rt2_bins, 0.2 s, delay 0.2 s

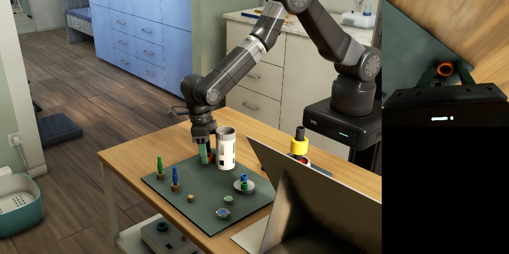R 646 -114 24, -8 9 -99, -73 -69 0, 57. Base. Camera 1340 752 680, -53 -72 -45, -80 60 -3

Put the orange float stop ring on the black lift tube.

0 128 128 128 128 128 128 184 128 128 128
